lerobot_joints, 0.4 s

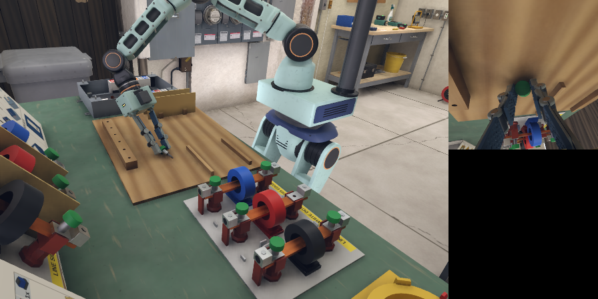R joints 39 61 27 81 5 68 -133, 506 -59 36, -22 57 -79, -94 -35 0, 26. Torso joints 412. Base. Camera 816 727 491, -50 -72 -48, -83 55 5
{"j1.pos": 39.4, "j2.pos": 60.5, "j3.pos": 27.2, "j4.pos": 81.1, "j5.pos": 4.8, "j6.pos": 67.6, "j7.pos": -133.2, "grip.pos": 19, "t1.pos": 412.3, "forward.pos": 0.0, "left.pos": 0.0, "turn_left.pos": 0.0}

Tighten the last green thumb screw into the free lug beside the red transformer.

{"j1.pos": 39.9, "j2.pos": 58.1, "j3.pos": 27.8, "j4.pos": 81.7, "j5.pos": 5.2, "j6.pos": 69.4, "j7.pos": -132.5, "grip.pos": 0, "t1.pos": 412.3, "forward.pos": -0.1, "left.pos": 0.0, "turn_left.pos": 0.0}
